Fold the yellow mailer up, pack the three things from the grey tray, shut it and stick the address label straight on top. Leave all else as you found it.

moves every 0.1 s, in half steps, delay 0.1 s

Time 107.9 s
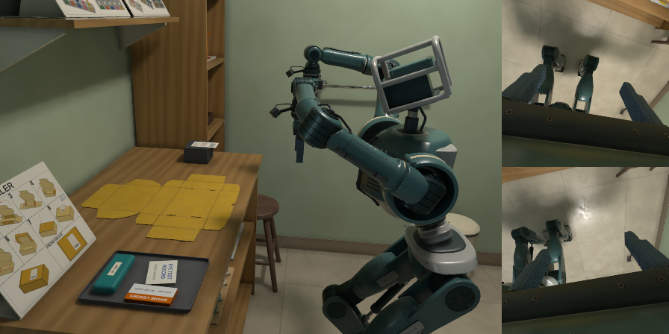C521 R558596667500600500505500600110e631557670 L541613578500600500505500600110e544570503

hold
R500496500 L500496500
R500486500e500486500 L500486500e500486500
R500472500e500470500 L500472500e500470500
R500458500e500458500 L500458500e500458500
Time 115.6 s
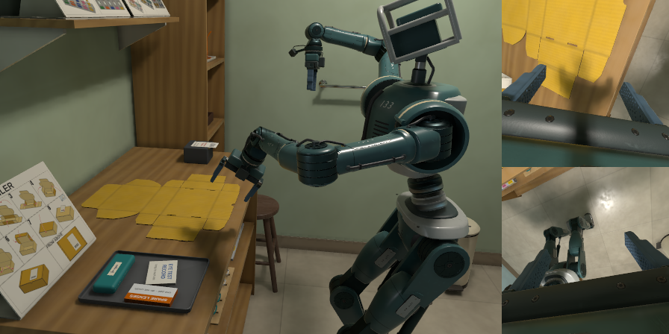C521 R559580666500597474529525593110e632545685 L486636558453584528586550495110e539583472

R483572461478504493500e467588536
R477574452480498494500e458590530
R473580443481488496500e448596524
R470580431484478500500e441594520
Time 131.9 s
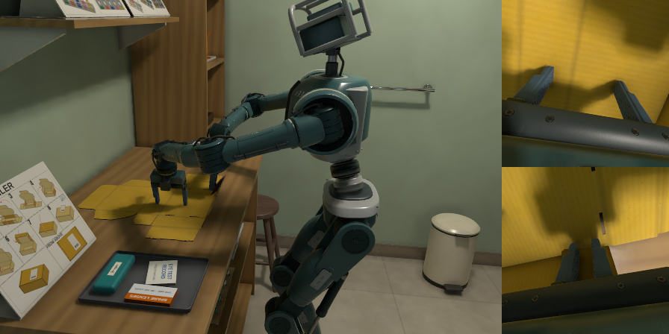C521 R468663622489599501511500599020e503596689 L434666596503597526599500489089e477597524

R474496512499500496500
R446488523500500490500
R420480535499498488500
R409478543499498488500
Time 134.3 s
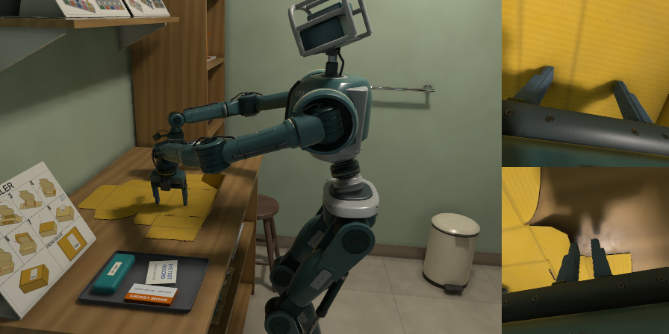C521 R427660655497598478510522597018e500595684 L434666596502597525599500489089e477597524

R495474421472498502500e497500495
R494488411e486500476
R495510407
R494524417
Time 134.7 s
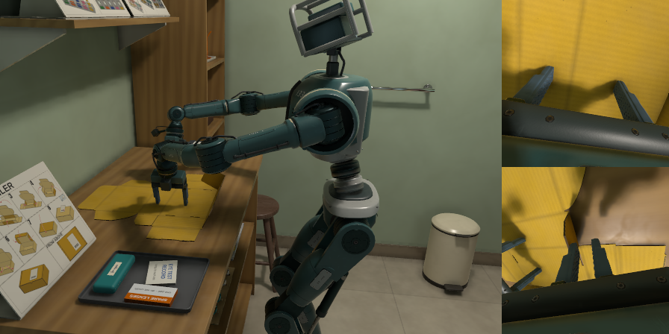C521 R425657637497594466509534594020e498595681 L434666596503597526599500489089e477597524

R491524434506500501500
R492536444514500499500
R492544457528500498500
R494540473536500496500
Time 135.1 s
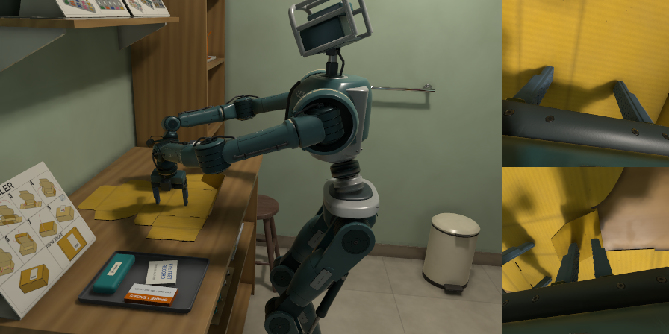C521 R424664627498598480510520598020e493597669 L434666596503597525599500489089e477597524

R497522488526500498500
R497508497
hold
hold
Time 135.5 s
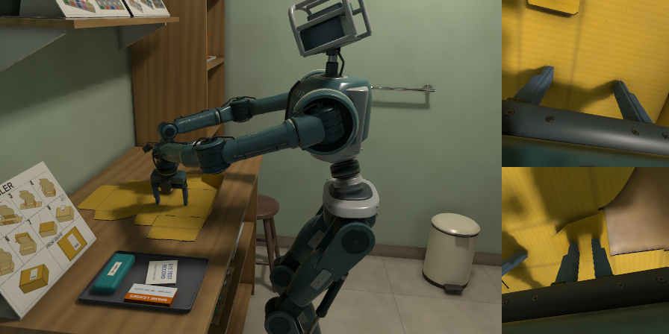C521 R424666626499599488510512599020e491596663 L434666596503597525599500489089e477597524

hold
R501484522492500500480
R502466547484500502500
R509456576484500502500e526482586
R518458590490498500500e530478588
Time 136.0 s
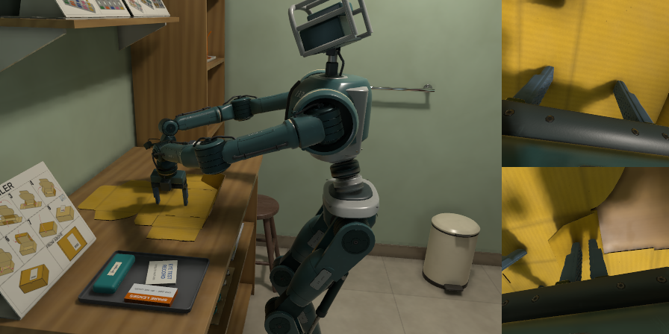C521 R425660634497598480510520598000e494594674 L434666596503597525599500489089e477597524

R528470604502498498500
R536488613514500497500
R544504613520500498500
R550512612522500497500
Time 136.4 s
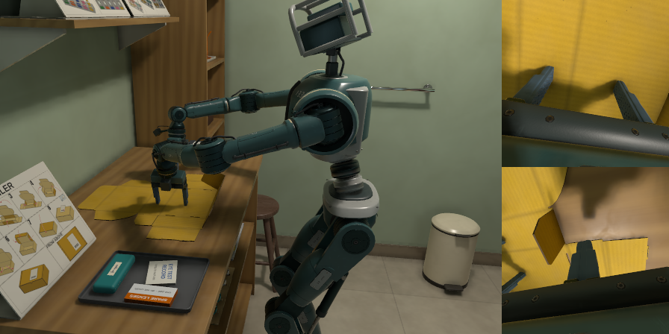C521 R431655654498599485509515598000e503591690 L434666596503597525599500489089e477597524

R555520608520500498500
R555524600520500496500e549490554
R543534574516500496500
R526542543510500498500
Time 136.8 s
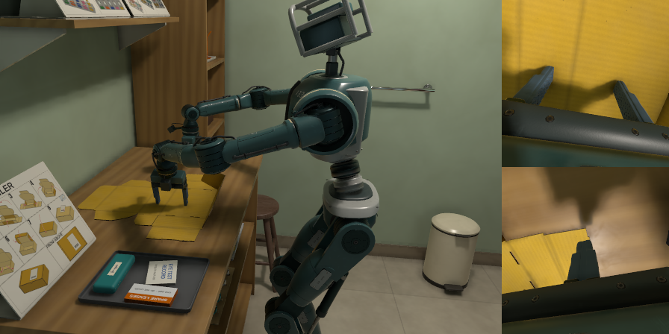C521 R444660677499600500509500600000e512590702 L434666596503597525599500489089e477597524

R511556512
R501556496
R496538480
R497514476
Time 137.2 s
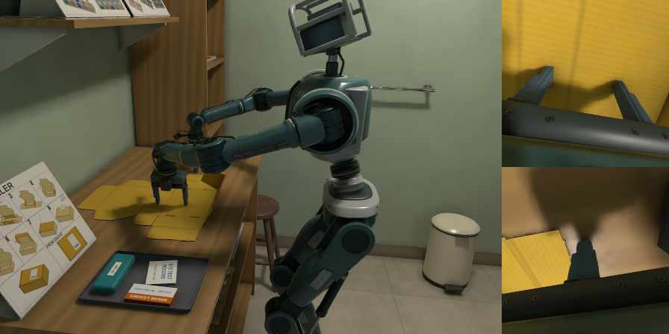C521 R446669678500600503509497600000e512594701 L434666596503597525599500489089e477597524

R495512468
R496508464498500500500
R497484468
R497456476
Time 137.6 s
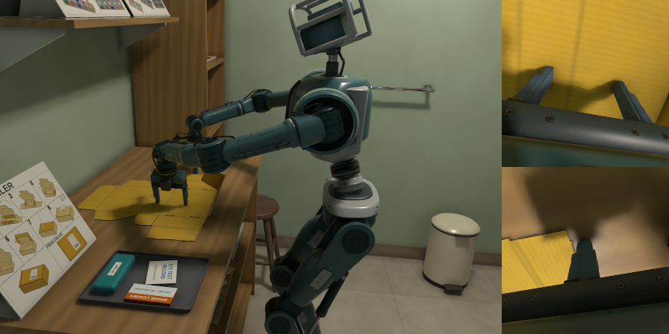C521 R445668674500600504509496599000e511594700 L434666596503597525599500489090e477597524

R494434466
R495436460e492472500
R498472498e502480508
R501514541
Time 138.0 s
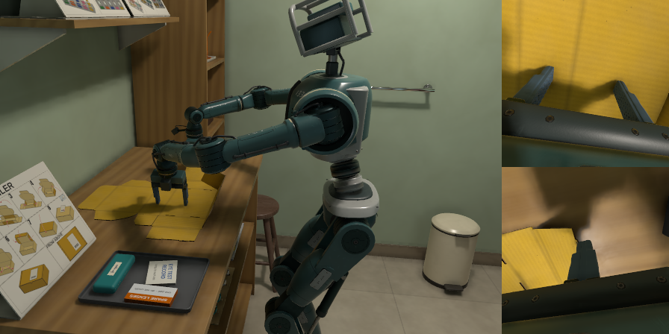C521 R445657671500600503509497600000e511589701 L434666596503597526599500489090e477597524

R501558543
R498578511
R496550484498500500500
R495500477494500501500
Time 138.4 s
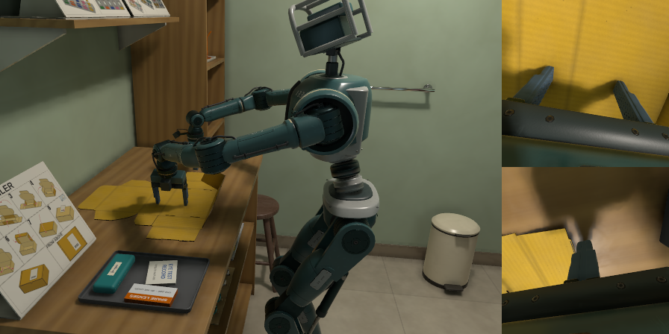C521 R445668675500600502509498600000e512594700 L434666596503597525599500489090e477597524

R497468478478500501500
R498464474462498503500
R497464462451498503500
R496462448451498503500
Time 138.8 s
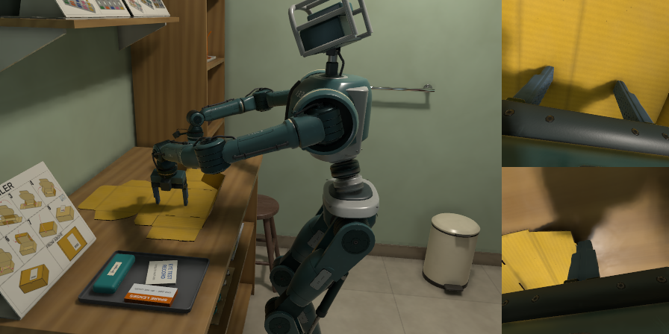C521 R445662672498599485509516598000e515593704 L434666596503597525599500489090e477597524

R496456437467498501500
R496450429e491484496
R494442428
R494440428498500500500
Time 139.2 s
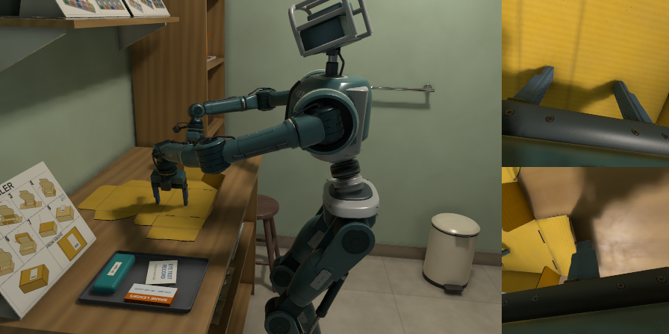C521 R444651660497594467509533594000e514591703 L434666596503597525599500489090e477597524

R492446420
R490454412
R489468406
R489484404e457492454
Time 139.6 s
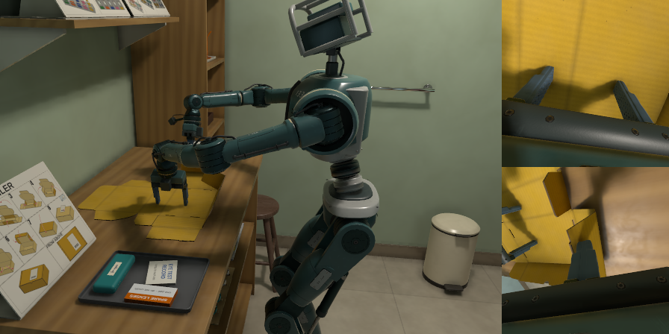C521 R442640640497594466509534594000e507589697 L434666596503597525599500489090e477597524

R489500404e461494453
R489514406
R490526418
R492528436
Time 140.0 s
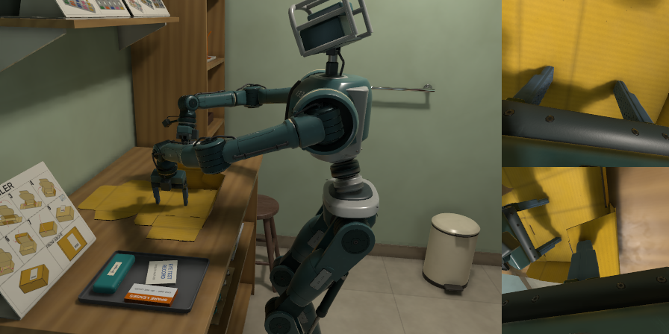C521 R440641621497594466509534594000e499589687 L434666596503597525599500489090e477597524

R496520464
R497510486
hold
hold
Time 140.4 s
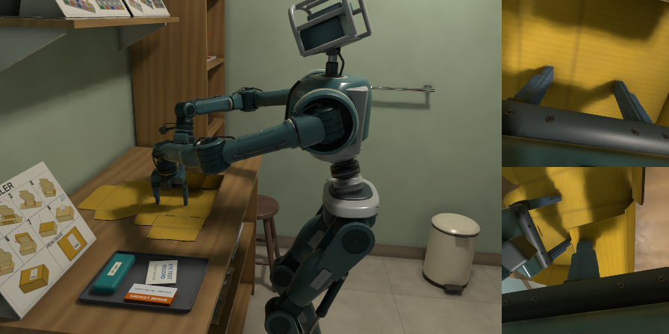C521 R440644616497594466509534594000e498590683 L434666596503597525599500489090e477597524

R501484522508500500540
R504462544516500498540
R503446559520502498540
R503438559522502497540
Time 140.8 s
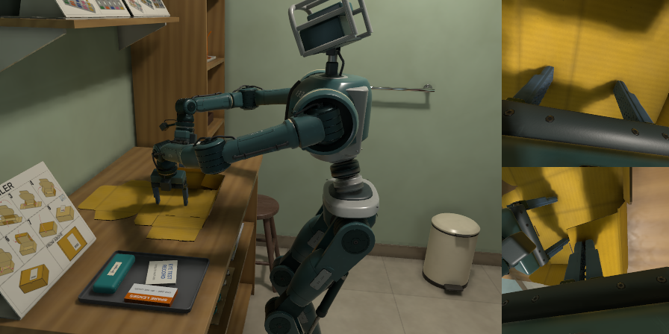C521 R441637624497597475509525596017e498585686 L434666596503597525599500489090e477597524

R504434534518500498540
R505440505510500500540
R517476484508500500540
R531518473512500497540e493494489
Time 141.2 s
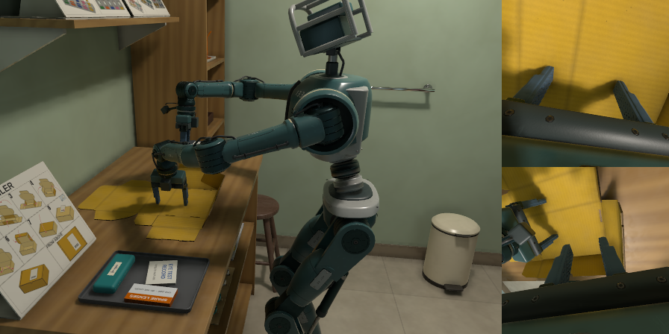C521 R442626627498599483509517598049e498579686 L434666596503597525599500489090e477597524

R545554463516500496537e490508482
R552572458518500498500e489518478 L502516502
R549586462516500498500e488530474 L502492500
R539592471512500499500e490534476 L499462496500496500500
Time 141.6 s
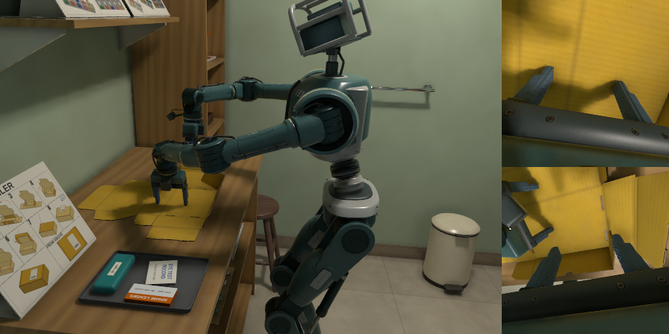C521 R453639618499600496509504599089e496582682 L434666596503597525599500489090e477597523

R523600483 L499432486500486500500
R512604491502500500500 L504422472497472497500
R505602497502500500500 L515434449490450494500
R500588498 L526450433484430491500e507458439
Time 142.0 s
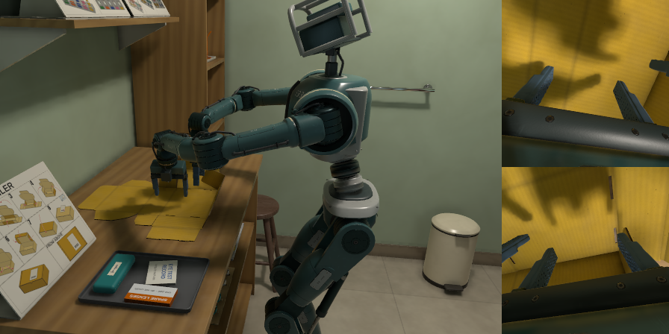C521 R457661616500600500510500600090e495592678 L435652590500597523600498510090e477590515

R500566500 L537462418481420490500e512458434
R500544500 L540470413481416490500
R500528502 L544474412481414488500
R500528502502500500500 L546480412483414487500
